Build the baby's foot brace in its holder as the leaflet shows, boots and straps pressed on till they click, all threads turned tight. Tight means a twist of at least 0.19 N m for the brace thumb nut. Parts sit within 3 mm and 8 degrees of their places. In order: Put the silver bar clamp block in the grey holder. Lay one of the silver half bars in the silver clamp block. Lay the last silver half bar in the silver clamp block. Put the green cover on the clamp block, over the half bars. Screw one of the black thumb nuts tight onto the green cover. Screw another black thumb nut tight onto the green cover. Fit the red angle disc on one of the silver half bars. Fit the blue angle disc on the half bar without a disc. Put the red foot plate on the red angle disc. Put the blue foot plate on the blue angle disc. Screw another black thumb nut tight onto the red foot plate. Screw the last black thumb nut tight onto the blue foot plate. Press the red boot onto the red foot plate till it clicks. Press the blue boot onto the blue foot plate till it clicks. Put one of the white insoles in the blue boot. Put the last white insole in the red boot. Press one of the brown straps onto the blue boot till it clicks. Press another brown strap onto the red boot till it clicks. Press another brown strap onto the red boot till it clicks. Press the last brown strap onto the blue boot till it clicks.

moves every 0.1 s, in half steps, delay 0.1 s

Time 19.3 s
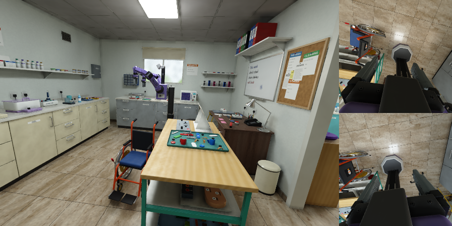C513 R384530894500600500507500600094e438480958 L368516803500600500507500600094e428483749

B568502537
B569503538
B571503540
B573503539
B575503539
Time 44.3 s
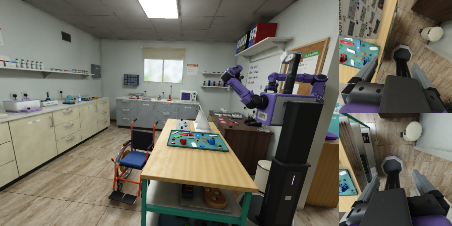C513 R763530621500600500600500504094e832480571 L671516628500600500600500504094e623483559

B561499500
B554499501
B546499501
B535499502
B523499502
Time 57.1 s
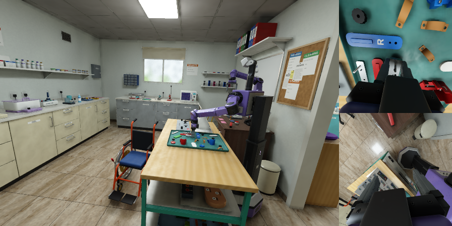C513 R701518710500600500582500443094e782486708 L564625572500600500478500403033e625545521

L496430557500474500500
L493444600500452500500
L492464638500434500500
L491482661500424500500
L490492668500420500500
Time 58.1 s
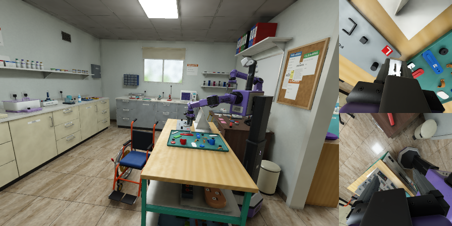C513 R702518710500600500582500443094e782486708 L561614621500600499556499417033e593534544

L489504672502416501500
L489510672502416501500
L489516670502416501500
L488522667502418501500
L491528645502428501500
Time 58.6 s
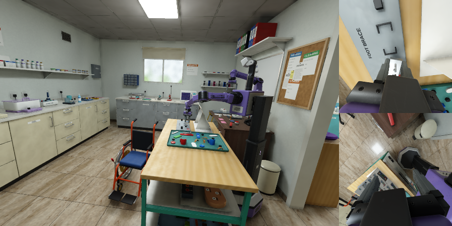C513 R701518711500600500582500443094e782486708 L559616654501600499592499461033e580529577

L493532613503444503500e506516619
L496528573503464503500e507518577
Le504514538
hold
L496502502
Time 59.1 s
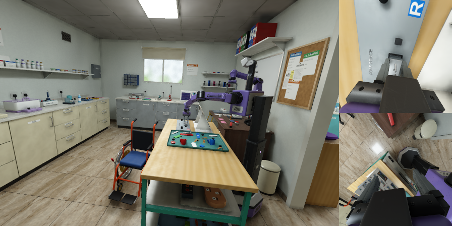C513 R702518711500600500582500443094e782486708 L558621673500600500600500491033e581531600

hold
hold
L498502499502500507500
L498502499505500512500
L497504497507500516500
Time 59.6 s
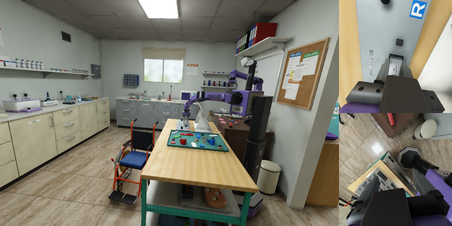C513 R701518711500600500582500443094e782486708 L557621673499600501600502491033e581531600

L498504499508500515500
L500506500506500511500
L500508500
L498506496
L499504492
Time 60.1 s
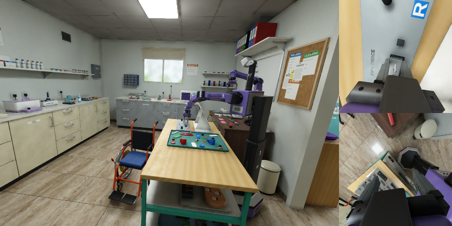C513 R702518711500600500582500443094e782486708 L557623673490599505599510492033e581530597

L501504493494500500500
L501504496492500501500
L504504498
L508504499493500499500
L507502501497500492500
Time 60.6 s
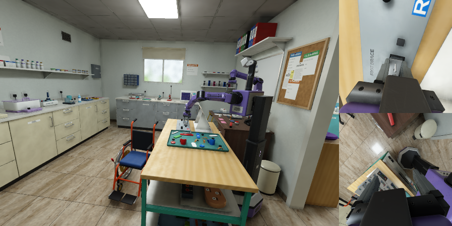C513 R702518711500600500582500443094e782486708 L557624672490599502599510491033e581530599

L504502501497500485500
L499506502497500482500
L497510500497500485500
hold
hold
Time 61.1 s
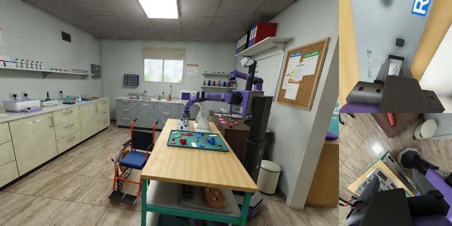C513 R701518711500600500582500443094e782486708 L558625672499600500600501491033e581532601

hold
hold
L500502500500500500510
hold
hold
hold
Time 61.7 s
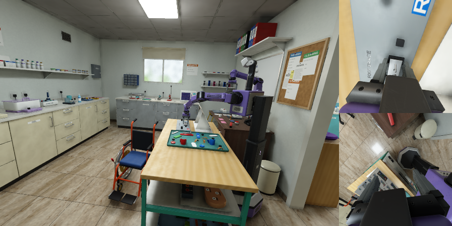C513 R702518711500600500582500443094e782486708 L557625672500600500600500491043e581532602

L500496500
L500480500
L498460499500498500500e496486483
L495438490500492500500e495478472
L488426477500478500500
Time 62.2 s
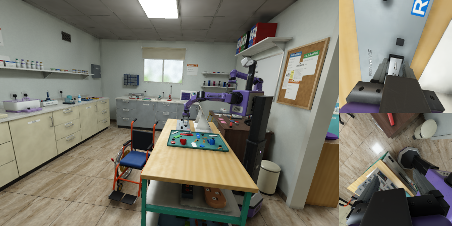C513 R702518711500600500582500443094e782486708 L557622672500600500600500492043e581531601

L475436444500448500500
L459456412500418500500
L449478385500394500500
L442492374501382498500e501492401
L441500370500378497500e507502400
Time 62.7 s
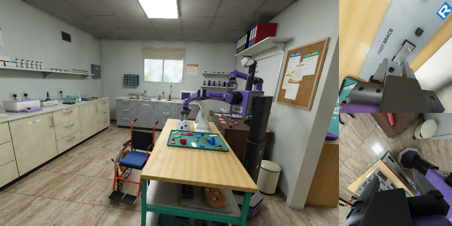C513 R702518711500600500582500443094e782486708 L551612659499600500593501536043e580526588

L441504370500376497500e511508404
L441508370498376499500e514516410
L442508371498376499500e518518415
L442510368498376499500e521518423
L442510368498376499500
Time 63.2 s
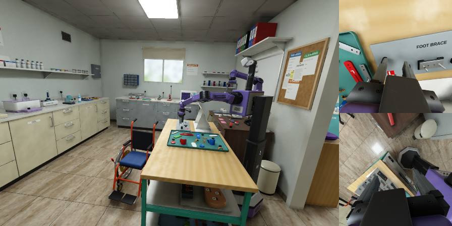C513 R702518711500600500582500443094e782486708 L539613633500600500535499594043e582527569

L441510370499376502500
L442510371499378502500
L442512374499380502500
L446514379498388499500
L456516401500408500500
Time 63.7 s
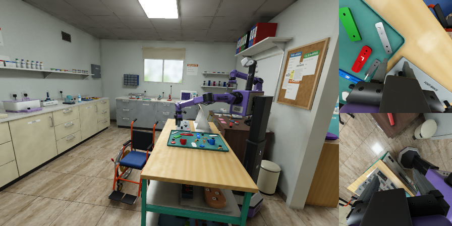C513 R702518711500600500582500443094e782486708 L527615608500600500454500589043e586531556

L468518427500432500500
L481514457500460500500
hold
hold
L500500500499498502500
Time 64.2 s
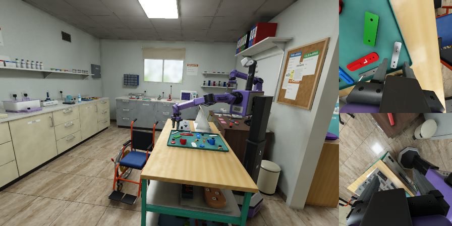C513 R702518710500600500582500443094e782486708 L522618596501600500424500565043e588532554

L500500500
hold
hold
L501504498500500500491
L500512497
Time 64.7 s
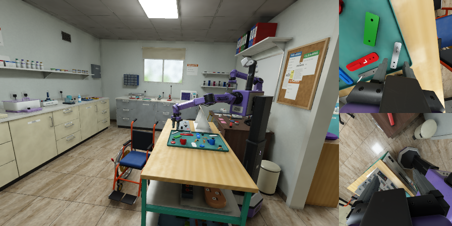C513 R702518710500600500582500443094e782486708 L522618596500600500424500565041e588532553

L501530496
L500546497
L501558498
L500558500
L500544500
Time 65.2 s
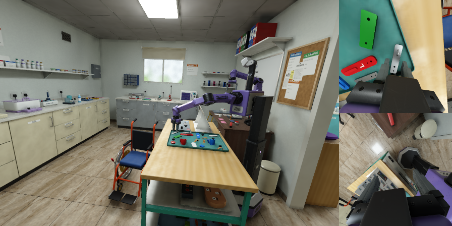C513 R702518710500600500582500443094e782486708 L522625595500600500424500565034e586532556

hold
hold
hold
hold
hold
L500500500500500500466
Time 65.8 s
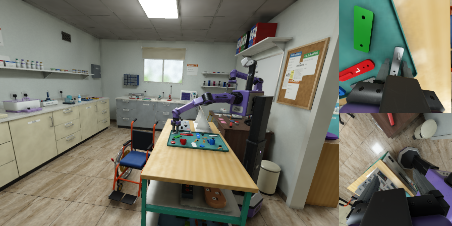C513 R702518710500600500582500443094e782486708 L522629595500600500424500565034e585532559

hold
hold
hold
L502488501
L502468501
L510446522500518500500
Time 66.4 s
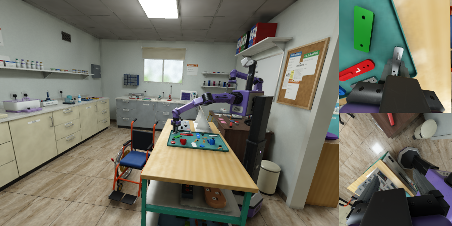C513 R701518711500600500582500443094e782486708 L522628595500600500424500565021e585532558

L525432556500550500500
L541432593500584500500
L553440622500608500500
L560454639498620499500
L562468646498626499500e476480559
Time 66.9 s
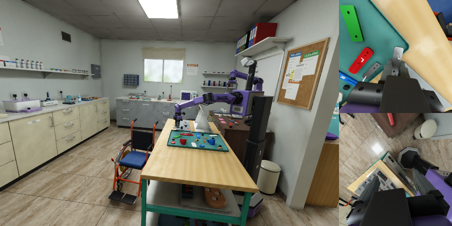C513 R702518710500600500582500443094e782486708 L528617610500600500459500591021e586531557

L565478648500628500500
L566484647501630498500
L566486647501630498500
L566488647501630498500
L565490648500630500500e488490600
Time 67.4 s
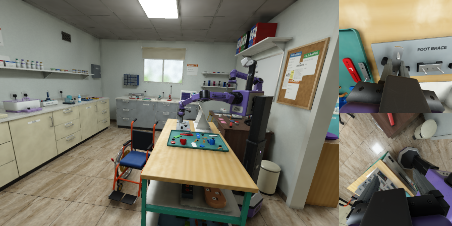C513 R702518710500600500582500443094e782486708 L540613638500600500544500590021e582526570

L565494648500630500500e492500607
L566498647502628501500e497510608
L565502643503626500500
L558508626503610500500
L544514599501588498500
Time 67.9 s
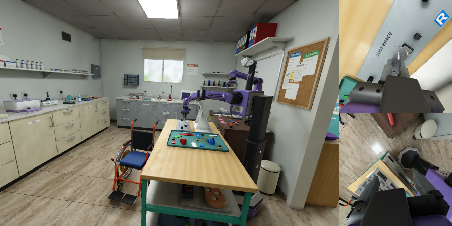C513 R702518711500600500582500443094e782486708 L554612670500600500599500516021e580527596

L530516566500558500500
L515512534502532501500
hold
hold
hold
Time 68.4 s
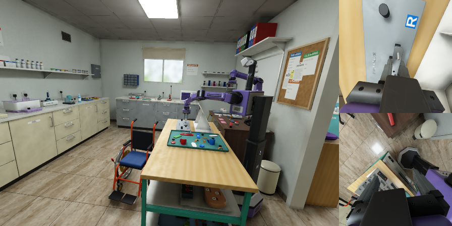C513 R702518711500600500582500443094e782486708 L558614678500600500600500490021e582528604

hold
L500512500
L500524500
L500536500
L500542500500498500500
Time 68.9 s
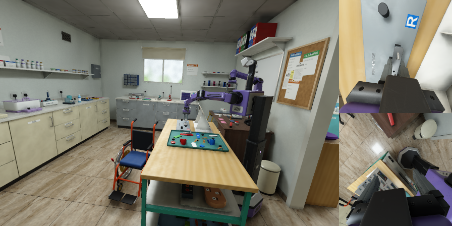C513 R702518711500600500582500443094e782486708 L558617678500600500600500490021e582529604

L500540500
L500538500
L500526500
hold
hold
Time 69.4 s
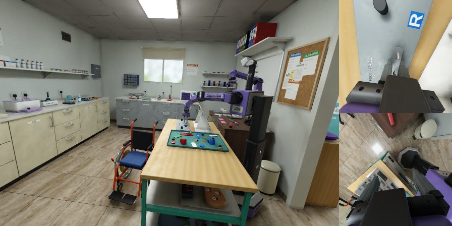C513 R702518711500600500582500443094e782486708 L558624678500600500600500491021e582532606

hold
L501502498500500500511
hold
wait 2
L500496500
L500484500e498498493
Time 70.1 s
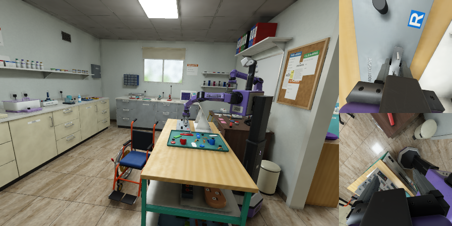C513 R702518711500600500582500443094e782486708 L558624678500600500600500491032e582532606

L500466500e495490490
L498440499e494480482
L500422500
L500422500
L500436500
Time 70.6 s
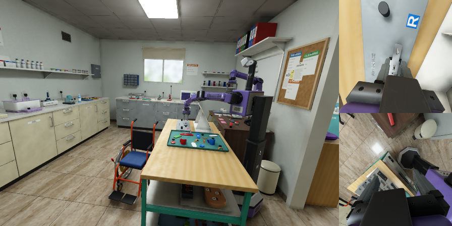C513 R702518711500600500582500443094e782486708 L558613678500600501600500491032e582528603

L500460500
hold
hold
hold
hold
hold
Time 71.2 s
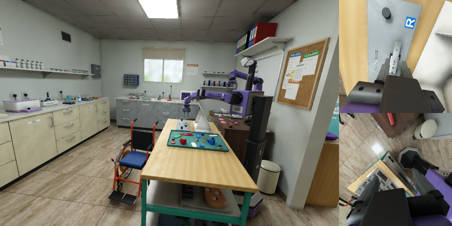C513 R702518711500600500582500443094e782486708 L558608678500600500600500491032e582526602

Le502490504
Le504480511
Le507466516
Le510458522
hold
hold
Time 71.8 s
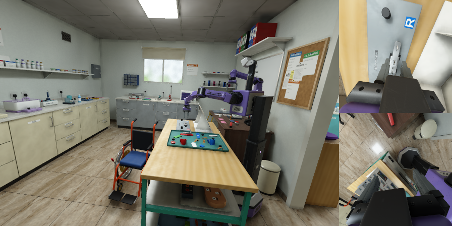C513 R702518711500600500582500443094e782486708 L558608678500600500600500491032e582522604

hold
hold
hold
L502502483500516500485
L503502463500534500500
L505506430500564500500
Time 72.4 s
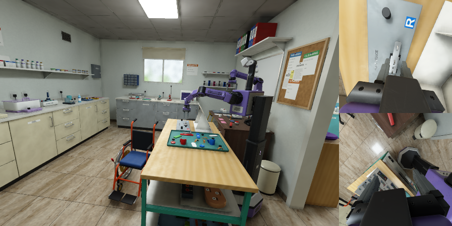C513 R702518711500600500582500443094e782486708 L558608678500600500600500490027e583519605

L505508402500590500500
L506512376500610500500
L508514359500618500500e495530353
L509514349500618500500
L511514343500614500500
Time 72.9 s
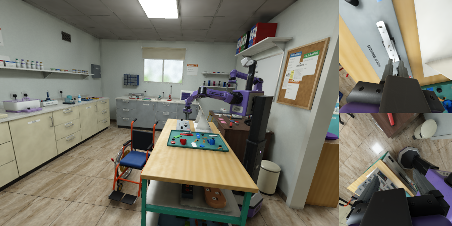C513 R702518711500600500582500443094e782486708 L559610659500600500578500437017e580521585

L509514339500602500500
L512514336497590500500
L512514336497576500500
L511516338497562500500
L511518340498550499500
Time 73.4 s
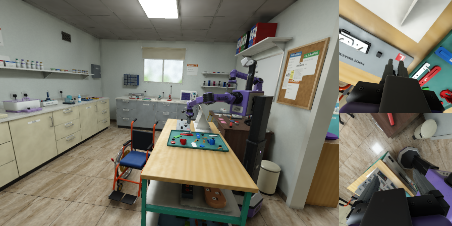C513 R702518711500600500582500443094e782486708 L561613628500600501520501402017e588532552

L510520350498538499500
L509524376497526500500
L506524407497516500500
L503518444
L501510472498504499500
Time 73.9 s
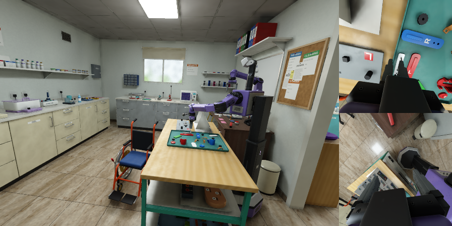C513 R702518710500600500582500443094e782486708 L563616601500600501494501400017e607545532

hold
hold
L500500500
hold
L499502502
L499506502
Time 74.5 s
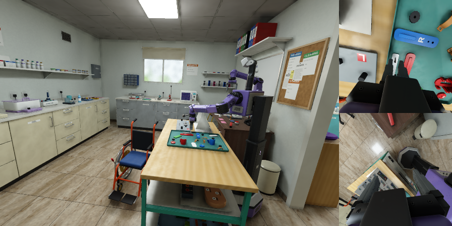C513 R702518710500600500582500443094e782486708 L563618597501600500492500400017e610546530

L499514502
L499524502
L500532500
L500538500
L501532498
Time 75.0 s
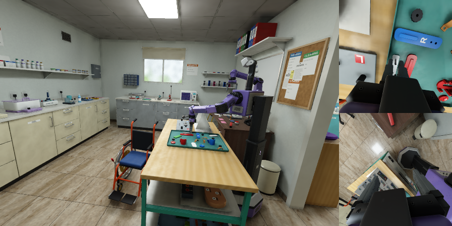C513 R702518711500600500582500443094e782486708 L562622598501600500492500400017e608546531

L500520500
hold
hold
hold
L500500500499500502483
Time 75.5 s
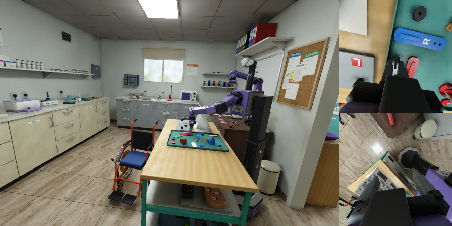C513 R702518711500600500582500443094e782486708 L562625598501600500492500400017e608546531

hold
hold
hold
L500498500
L500486500
L500470500
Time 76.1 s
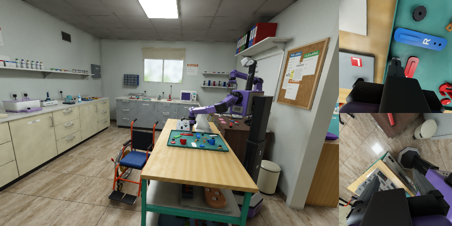C513 R702518711500600500582500443094e782486708 L562625598500600499492499400003e607545531

L500448500
L502432501
L502432501
L500444500
L500464500
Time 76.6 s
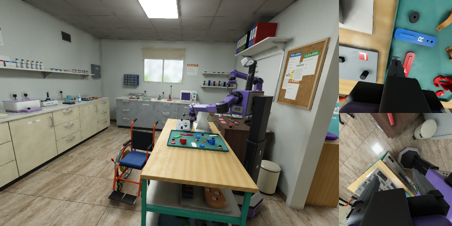C513 R702518711500600500582500443094e782486708 L563613598500600500492500400003e610545530

hold
hold
hold
hold
B500500505
B500500518
